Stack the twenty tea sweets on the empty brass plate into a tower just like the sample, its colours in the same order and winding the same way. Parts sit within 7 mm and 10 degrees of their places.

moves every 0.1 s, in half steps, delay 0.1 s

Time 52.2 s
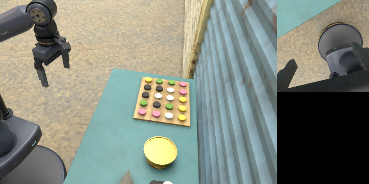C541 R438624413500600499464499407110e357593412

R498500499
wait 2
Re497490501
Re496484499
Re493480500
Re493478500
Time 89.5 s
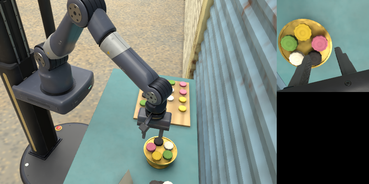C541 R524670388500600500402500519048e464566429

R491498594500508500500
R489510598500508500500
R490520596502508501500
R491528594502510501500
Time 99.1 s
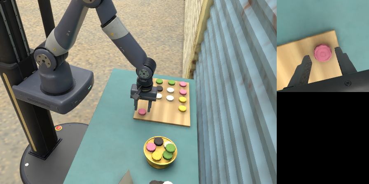C541 R517689439500600500401500512048e467561451

R500510500
R498502499
hold
hold
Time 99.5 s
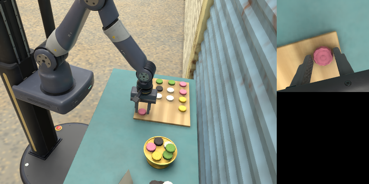C541 R517692439500600500401500512042e470563451

R500500500500500500492
hold
R497498501
hold
R499496497
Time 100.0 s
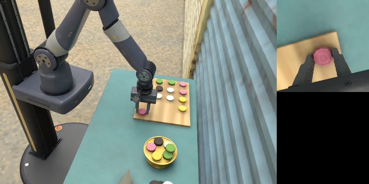C541 R517692439500600500401500512037e470563451

R500480488500500500497
R503464473500498500497
R505454448500488500497
R506454428500478500500
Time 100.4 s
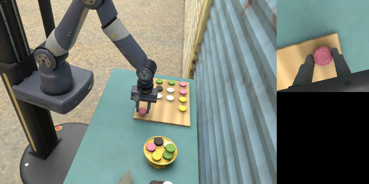C541 R517688436500600500401500512037e467561450

R509458413500474500500
R512464405500474500500
R514468402500474500500
R512472401500472500500
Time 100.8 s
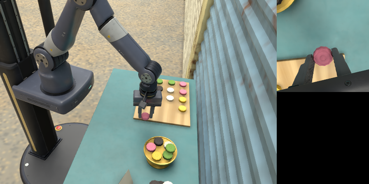C541 R520678418500600500400500493037e464560443

R512476398498472499500
R513480396498472499500
R513484403500474500500
R513490406500474500500
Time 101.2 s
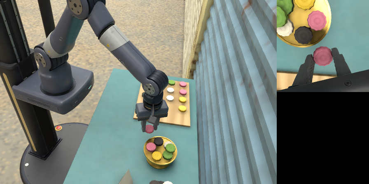C541 R523673396500600500404500473037e464565433

R510498423498476499500
R505502444498480499500
R502500471
hold
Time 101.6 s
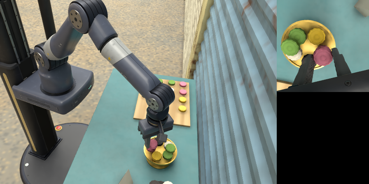C541 R525673377500600500411500455037e467572423

hold
hold
hold
hold
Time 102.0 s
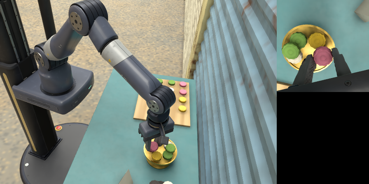C541 R526673377500600500411500455037e467572423

R499498502
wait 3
R497512501
R497524501
R497526501
R498518499
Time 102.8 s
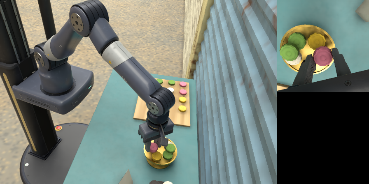C541 R525675377500600500411500455037e468573423

R497510501
R499504502500500500507
hold
hold
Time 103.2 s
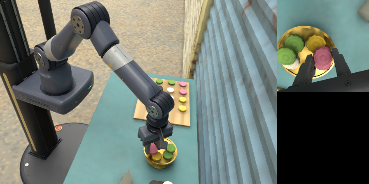C541 R525678377500600500411500455038e469574422

R498498499
R498494499500500500504
R498476503
R501454510
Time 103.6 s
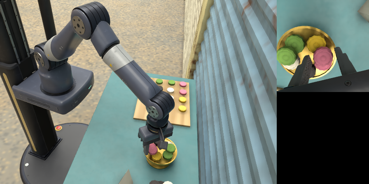C541 R525678377499600500411500455048e468573422

R507440533500498500500
R513440556500496500500
R523458579500496500500
R526480593500496500500
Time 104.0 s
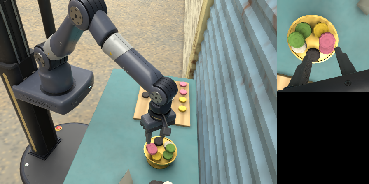C541 R527667384500600500411500454048e466568428

R529498602500496500500
R528510600501496498500
R528520600501496498500
R528526600
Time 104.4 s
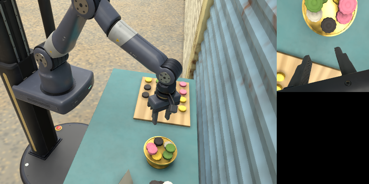C541 R534666405500600500413500451048e467564438

R527530598502496501500
R527530594
R527532594500496500500
R526534593
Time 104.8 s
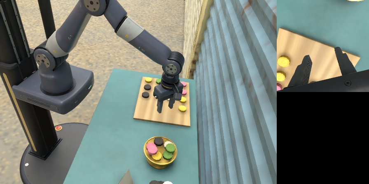C541 R540672427500600500414500449048e473566447

R526536596501496498500
R527536594501496498500
R527534591500496500500
R524532587500496500500
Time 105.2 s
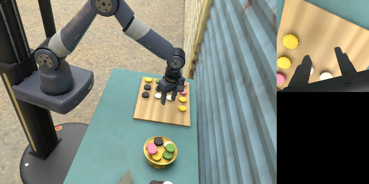C541 R547680448500600500415500447048e479570456

R519524570
R512516551503498499500
R507508526
hold
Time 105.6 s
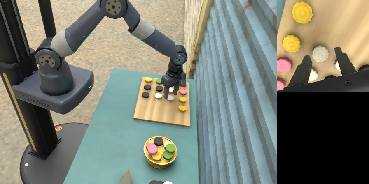C541 R551686464500600500417499445048e484575464

R498498499
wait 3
R497496498
hold
R498498496
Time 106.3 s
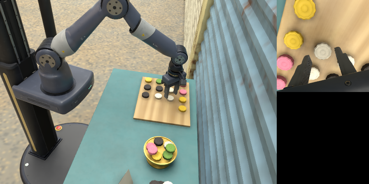C541 R552686465500600500417500445048e484575464

hold
hold
hold
R497516501
R498532499498502499495
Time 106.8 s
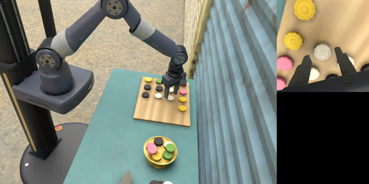C541 R552686464500600500417500445048e484575464

R498528499
R500510500
R497502501
hold
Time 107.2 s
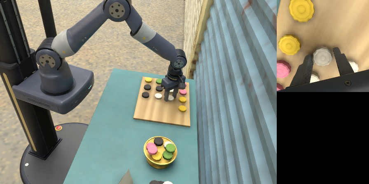C541 R552692464500600499416500445043e487578465

hold
R498498499500500500491
hold
hold
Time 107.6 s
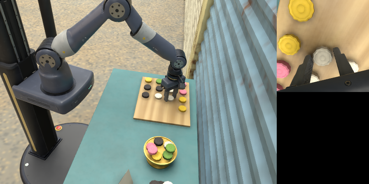C541 R552692465500600499416500445036e487578465

hold
R498494496
R495480485
R491464470501498498500
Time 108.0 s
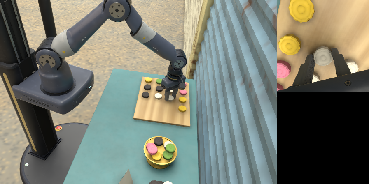C541 R552691464500600499416500445036e486578464

R487456446501492498500
R484456423500484500500
R481460409500480500500
R479464400500480500500
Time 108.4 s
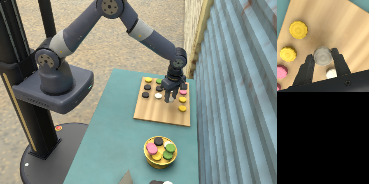C541 R549682450500600500421500438036e482572459

R478470398500480500500
R477472397500480500500
R478476395500480500500
R479478396500480500500
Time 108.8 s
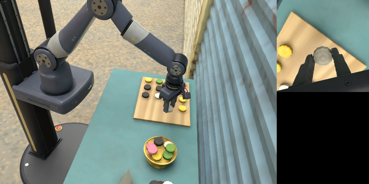C541 R544675425500600501433501426036e476569446

R478482395497480501500
R478486395497480501500
R478490398500480500500
R481492404500480500500
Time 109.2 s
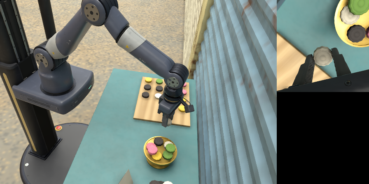C541 R540673405500600500444500417036e474570438

R485496421498482499500
R487502444498486499500
R492500468
R495500492500498500500
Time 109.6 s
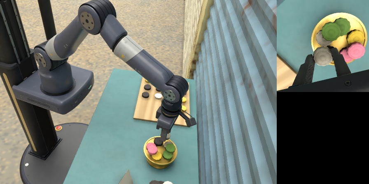C541 R537673389500600500454500411036e473573429

R499498502
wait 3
R499498502
hold
R499498502
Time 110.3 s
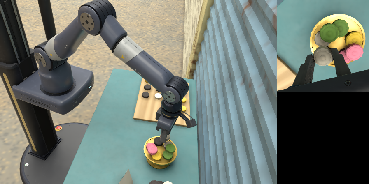C541 R537673389500600500454500411036e473574429

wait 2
R499512502
R499524502
R499526502
R498520499
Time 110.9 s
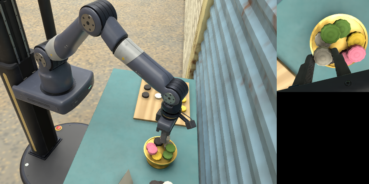C541 R538675389500600500454500411036e474575428

R497510501
R497504501500500500507
hold
hold
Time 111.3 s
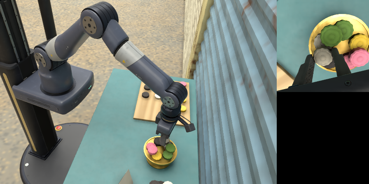C541 R538679389500600500454500411043e475576428

hold
R497494501500500500505
R499476502
R503454507
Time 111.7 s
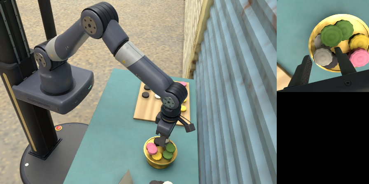C541 R538678389500600500454500411048e474576428

R510438525500494500500
R520436546500486500500
R529458569500484500500
R538488584500484500500
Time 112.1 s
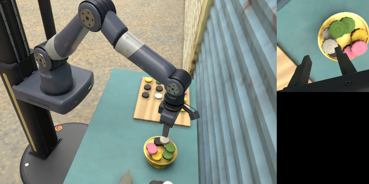C541 R541665397500600500460500408048e473571435

R541514591500484500500
R540528588500484500500
R540538588500486500500
R540542586501486498500
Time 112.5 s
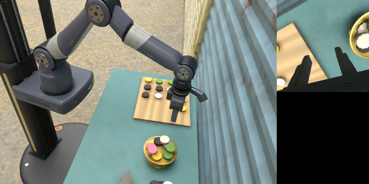C541 R550669416500600500472499404048e479573443

R538544584501484498500
R537546583500484500500
R536546581500484500500
R533542574501486498500
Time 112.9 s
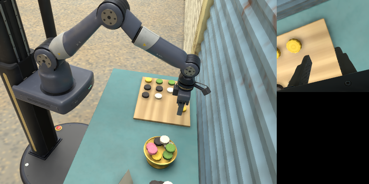C541 R559680435499600499483499401048e487580451

R527532561501486498500
R520522546501488498500
R511510524
hold
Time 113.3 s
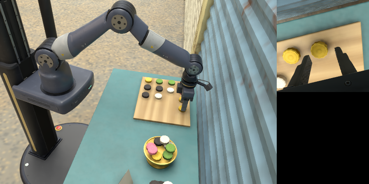C541 R565686446500600500492500400048e491585455

hold
R497498498500500500500
R498502499
R498518499
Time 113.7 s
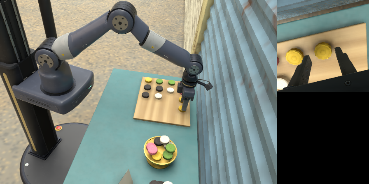C541 R565687447500600500492500400048e491585456

R499530497500502500494
R498526496
R497512498
hold
